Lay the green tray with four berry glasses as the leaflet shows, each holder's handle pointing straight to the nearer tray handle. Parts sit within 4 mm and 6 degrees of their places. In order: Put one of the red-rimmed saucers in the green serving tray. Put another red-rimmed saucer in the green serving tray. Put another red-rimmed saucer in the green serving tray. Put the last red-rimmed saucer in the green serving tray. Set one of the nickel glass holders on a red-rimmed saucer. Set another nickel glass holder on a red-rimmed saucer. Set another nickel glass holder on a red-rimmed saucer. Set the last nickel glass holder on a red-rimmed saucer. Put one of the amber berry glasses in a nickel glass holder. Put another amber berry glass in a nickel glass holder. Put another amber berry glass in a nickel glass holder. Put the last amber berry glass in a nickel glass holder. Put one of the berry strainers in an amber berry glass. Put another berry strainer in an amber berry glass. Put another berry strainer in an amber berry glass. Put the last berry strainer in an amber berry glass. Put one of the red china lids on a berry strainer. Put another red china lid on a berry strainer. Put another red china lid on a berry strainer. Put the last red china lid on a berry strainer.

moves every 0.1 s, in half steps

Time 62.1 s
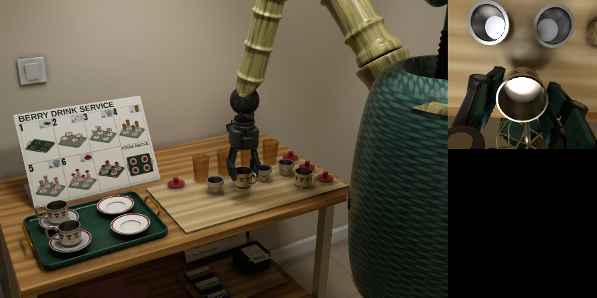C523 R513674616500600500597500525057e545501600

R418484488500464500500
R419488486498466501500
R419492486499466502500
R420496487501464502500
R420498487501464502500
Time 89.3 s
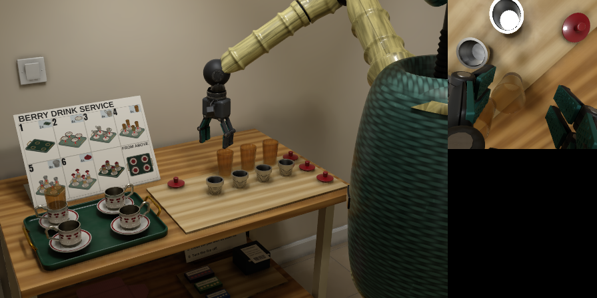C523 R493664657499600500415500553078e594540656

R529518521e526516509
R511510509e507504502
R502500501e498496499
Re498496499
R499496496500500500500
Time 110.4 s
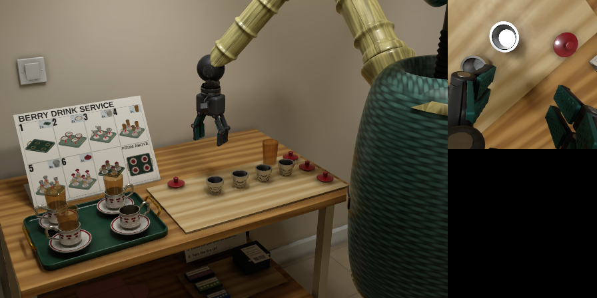C523 R490658650499600500415500553078e568513630

R587504558
R589504558
R590504560
R590504560
R591508557e541490499
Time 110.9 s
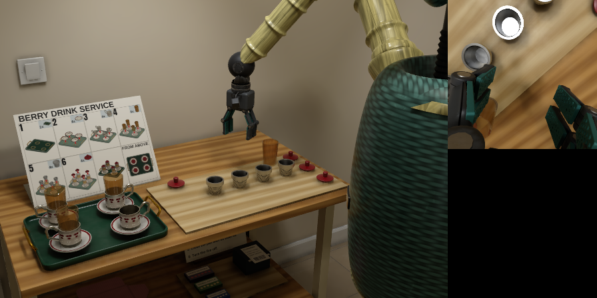C523 R514660666499600500415500553078e589513636

R591508557e509478481
R587512556e492478479
R582518554e485486485
R569522545e479496493
R554524537e485504500
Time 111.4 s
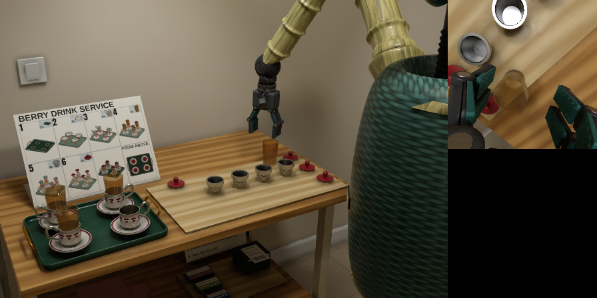C523 R536665681500600500415500553078e589510633

R531518522
hold
R502498499
hold
hold
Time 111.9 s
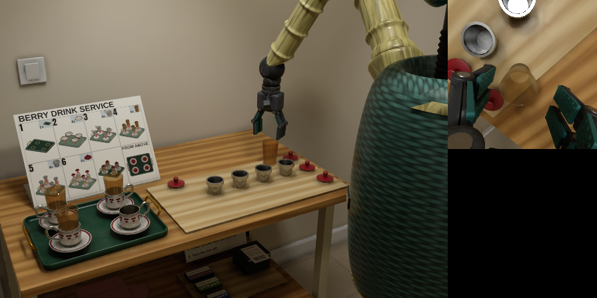C523 R538667683500600500415500553078e589511634

hold
hold
R498498499
hold
hold
hold
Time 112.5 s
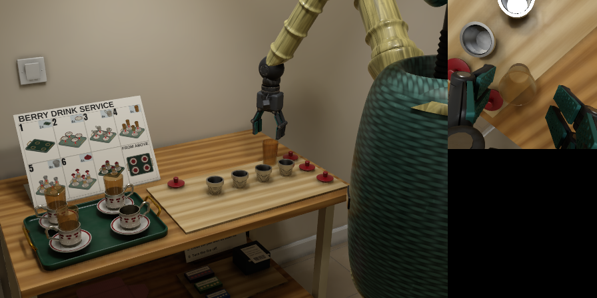C523 R538667683500600500415500553078e589511634

R506512500
R511524503
R509528504
R505528503
R502526499
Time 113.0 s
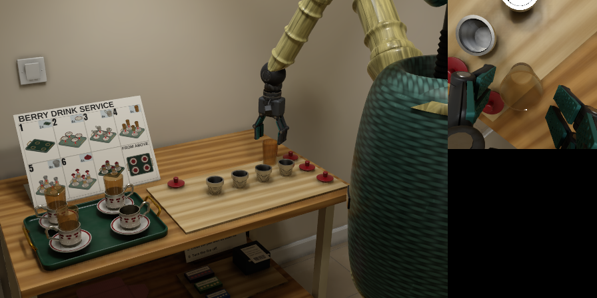C523 R540673684500600500415500553078e588514637

R501524498
R501520498
R501512498
R499504498
hold
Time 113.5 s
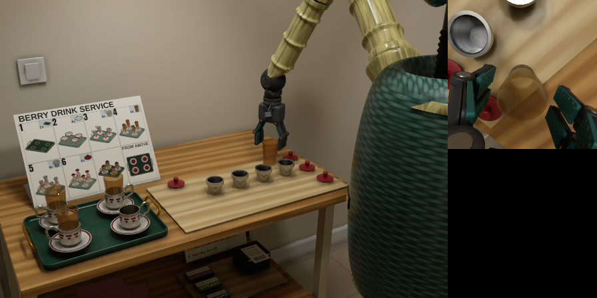C523 R540677684500600500415500553078e586517639

hold
R500498500500500500472
hold
hold
R501500498
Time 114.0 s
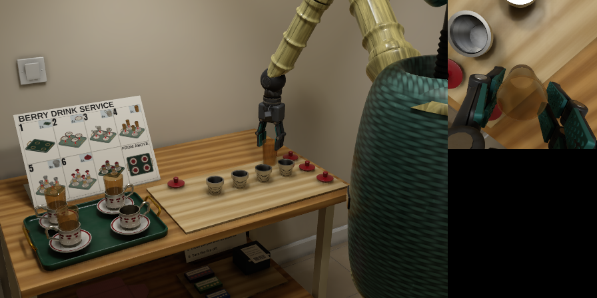C523 R540677684500600500415500553056e586517639

hold
R499500498500500500493
R499500498500500500504
hold
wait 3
R499486496
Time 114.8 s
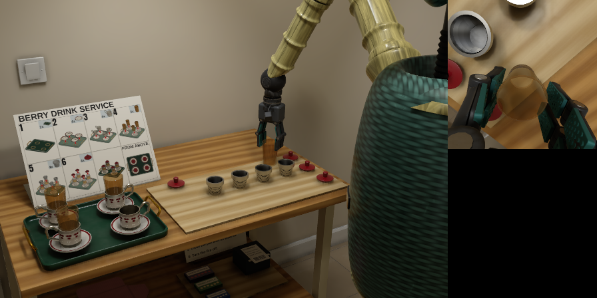C523 R540677684500600500415500553056e586517639

R496472493
R484452482
R468438468
R448438448
R435450431
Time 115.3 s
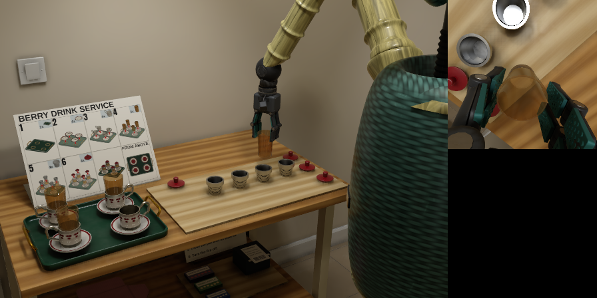C523 R535667679500600500415500553056e585508630

R429464425
R426476423
R425484426
R425490428
R424490424
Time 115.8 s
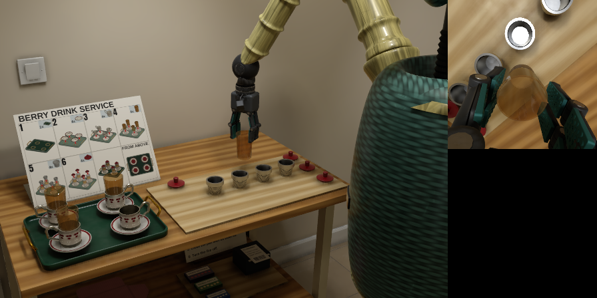C523 R513659656500600500415500553056e570502618

R424488422
R423488420
R424488422
R424490424
R425488426e447496453
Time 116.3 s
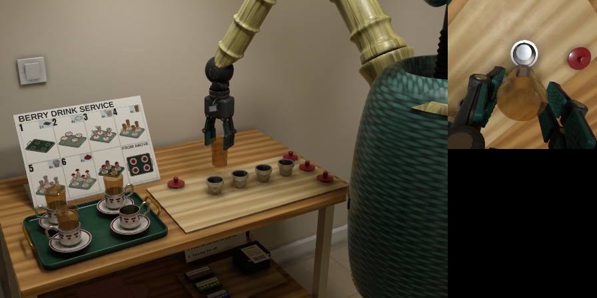C523 R492656635501600501415500553056e554499605

R424488424
R424488422
R424488424
R424490424
R424490424
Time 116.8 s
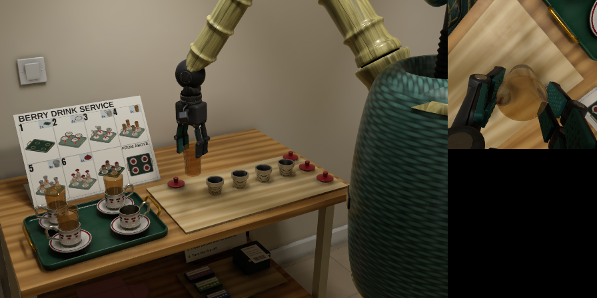C523 R472654614501600501415500553056e540499591

R422488424
R422488424
R424488424
R424490424
R425490426e458514447
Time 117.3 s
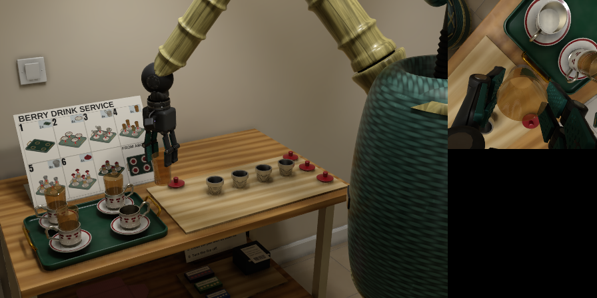C523 R451651593501600501415500553056e528502577

R424492424e458516446
R427496425e459520451
R438510434e458526460
R450524450e461528472
R468530469e469526486
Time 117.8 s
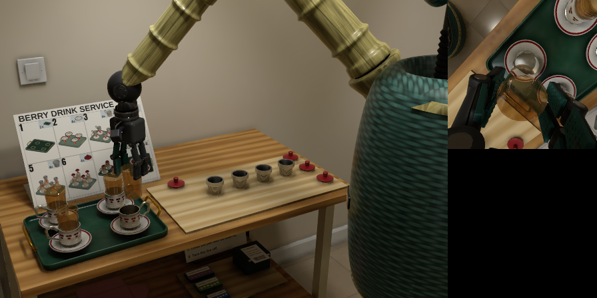C523 R433653574501600500415500553056e516508564

R487526489e482518497
R499514498e492508502
Re498500501
hold
R500500500
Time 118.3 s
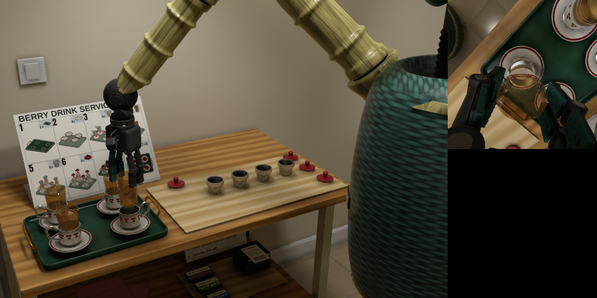C523 R431656572500600500415500553056e513511563

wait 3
R502498499
hold
hold
R500500500
hold
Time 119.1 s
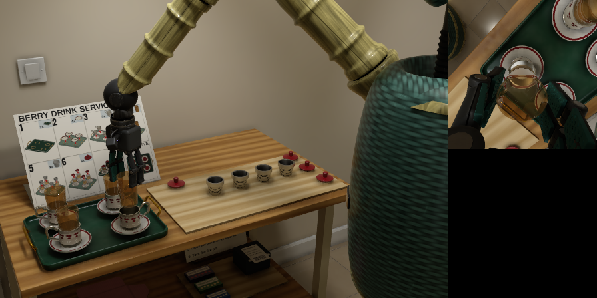C523 R431657573500600500415500553056e513511564

R500508500
R502522499
R502538499
R500546500
R500544500
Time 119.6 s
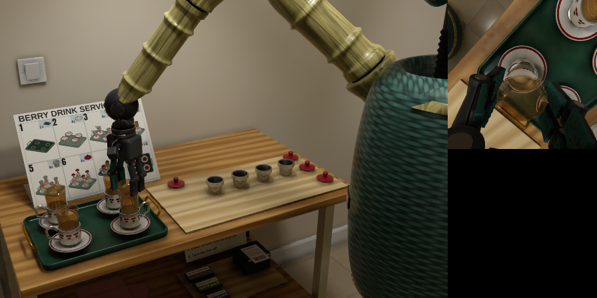C523 R431664573500600500415500553056e510515564

R500538500
R500528500
R499518498
R499510498
hold
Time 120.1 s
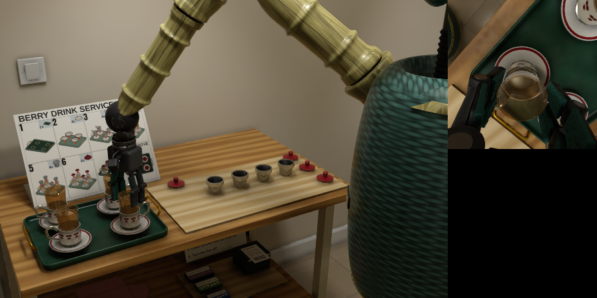C523 R431671573500600500415500553056e506519565

R502502499
hold
hold
R500500500
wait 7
R500500500500500500519
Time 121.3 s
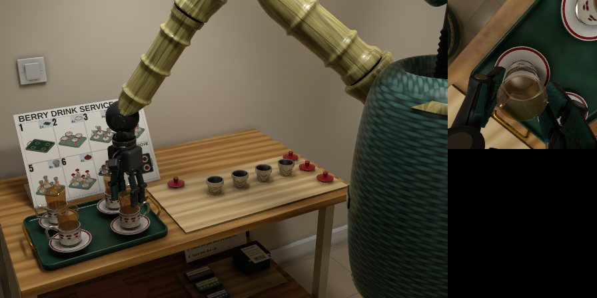C523 R431671573500600500415500553056e506519565

hold
hold
hold
R500496500
R502486499
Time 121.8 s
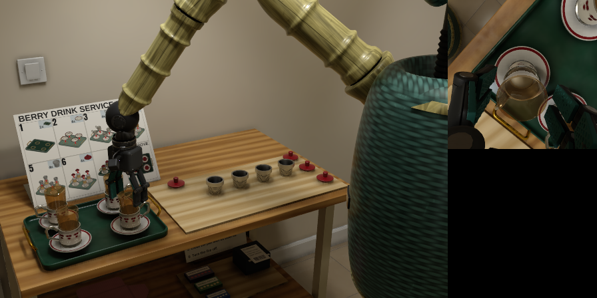C523 R431671573500600500415500553075e506519565

R507474504
R516462514
R530458527
R547464543
R561478555
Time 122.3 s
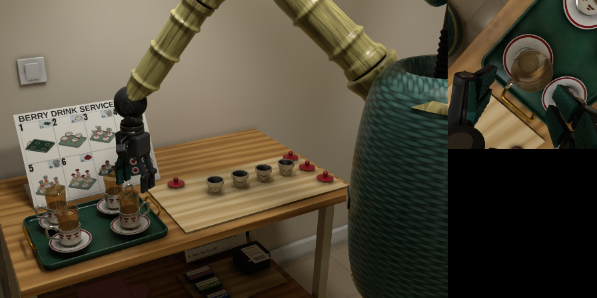C523 R438662579500600500415500553075e514511569

R567492562
R570502565
R570510563
R570514563
R569518561
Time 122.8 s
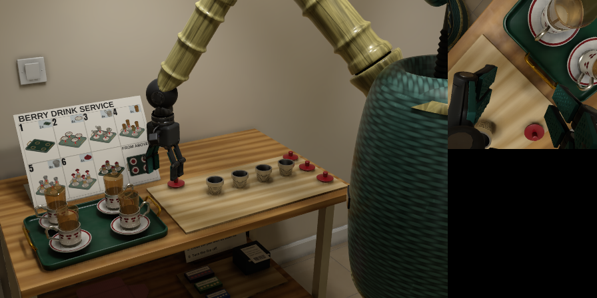C523 R457663596500600500415500553075e525506582

R570518563500500500503
R568516564
R567518562e524498535
R567520560e522502533
R567524560e525506543
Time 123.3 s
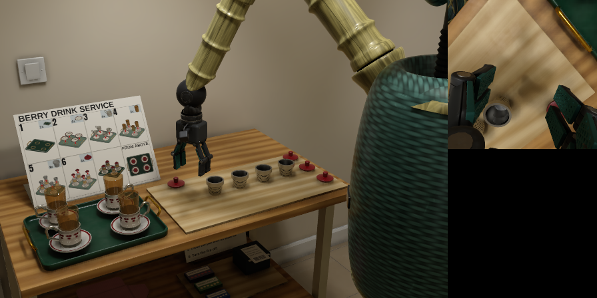C523 R475668614499600499415500553078e533506595

R564530559e523512545
R559534554e518516543
R545532541e510518535
R532526526e500516523
R516514512e496508509
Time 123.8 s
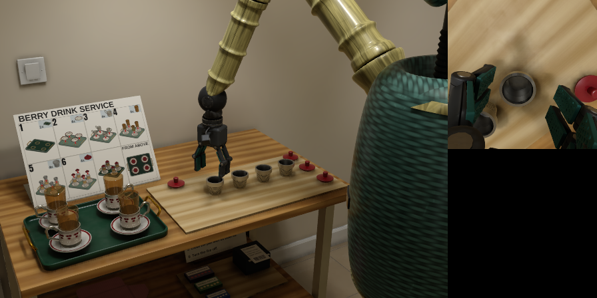C523 R489677627499600499415500553078e538510607

Re496502501
hold
hold
R499500498
hold
R499500498
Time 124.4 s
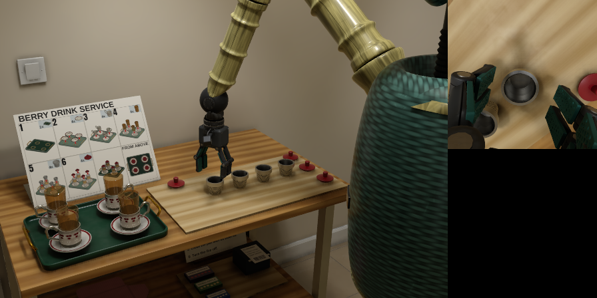C523 R490677627500600500415500553078e538510607

hold
hold
R502514501
R507530504
R505534505
R502528501
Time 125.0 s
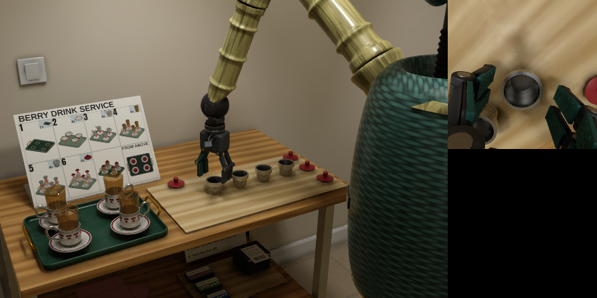C523 R491682628500600500415500553078e535514609

R501518498
R499510498502500499500
hold
hold
R502500499500500500472
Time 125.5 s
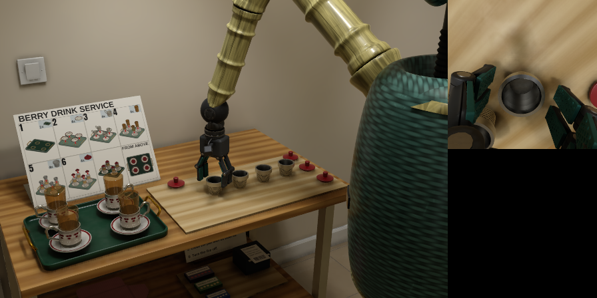C523 R491685628500600500415500553078e532516609

hold
hold
R499500498
hold
hold
R500500500500500500494
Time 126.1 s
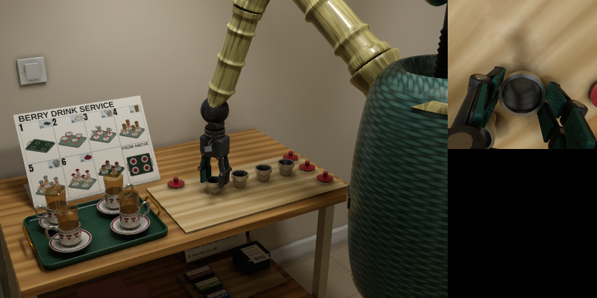C523 R491685628500600500415500553056e532516609

hold
hold
hold
hold
R499486498
R495470497
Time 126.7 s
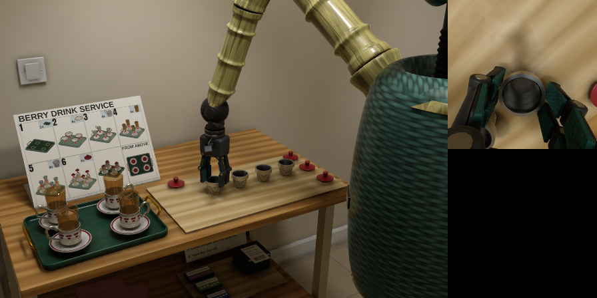C523 R491684628500600500415500553056e533515608

R483448492
R468434484
R445430474
R424434466
R410446461
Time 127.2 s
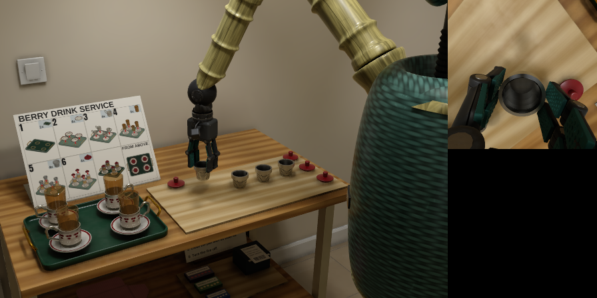C523 R479668623500600501415500553056e536507600

R405458458
R403468459
R401472457
R400476456
R400476456
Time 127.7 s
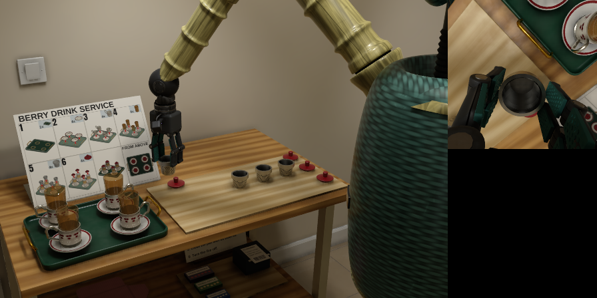C523 R452659611501600501415500553056e526509589

R401476457
R401476457
R401476457
R400476456
R400478456
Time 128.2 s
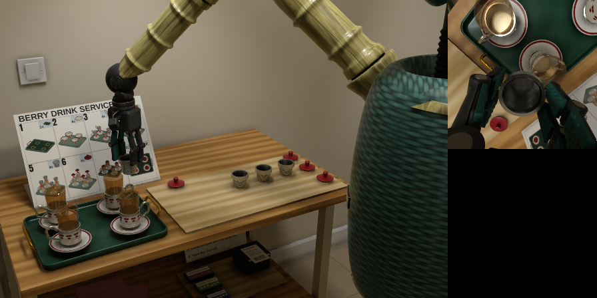C523 R428653600501600500415501553056e514516580

R401478457
R401478457
R400478456
R400484456
R401494457
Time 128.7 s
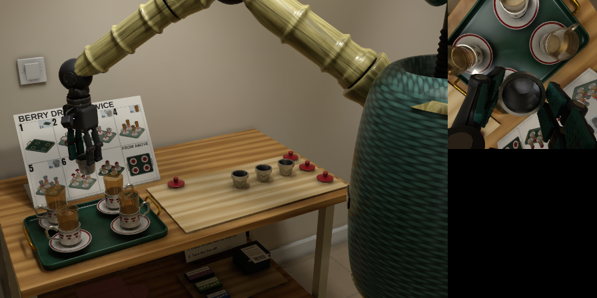C523 R398647587501600500415501553056e500529571

R406508460
R420522467
R446528478
R471526487
R491514496
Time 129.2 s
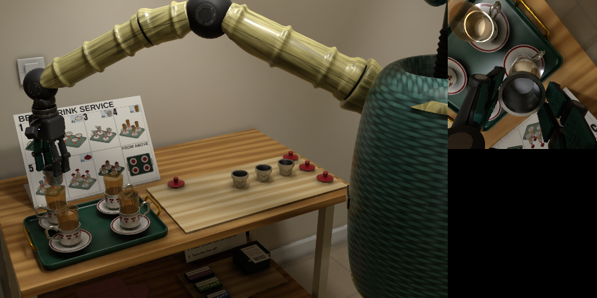C523 R379652579501600500415500553056e489547566

hold
hold
R502498499
hold
hold
R502498501
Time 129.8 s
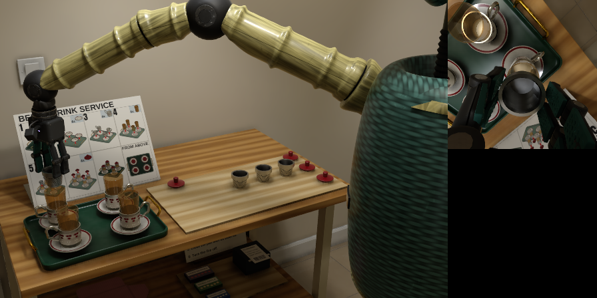C523 R379653579500600500415500553056e489547566

hold
hold
hold
R498514499
R497530497
